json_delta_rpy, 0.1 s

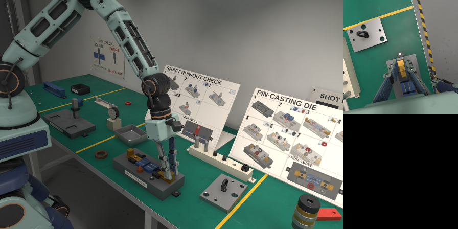R 359 -406 79, 3 -27 -96, -99 -12 0, 19. Base. Camera -123 -914 601, 62 66 -42, 75 -66 5

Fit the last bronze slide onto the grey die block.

{"arm": {"position": {"x": -0.5, "y": 5.2, "z": 0.1}, "rotation": {"roll": 0.1, "pitch": 0.2, "yaw": 0.1}, "grip": 0.07}}
